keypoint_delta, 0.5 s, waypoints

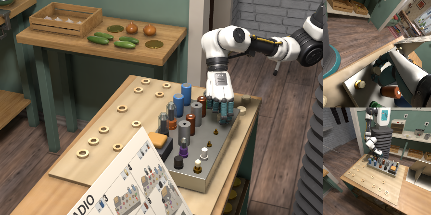R 181 803 1217, -2 100 -2, 9 -1 -100, 21, tips 15 28 124, 24 64 125, 6 66 124, -10 42 56, -22 42 51. Base. Camera 882, 0 53 85, 100 0 0

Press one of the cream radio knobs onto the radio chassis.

R499497500503500486500500516t502528489i498488497m500487496r500500500l501500500 B500500500
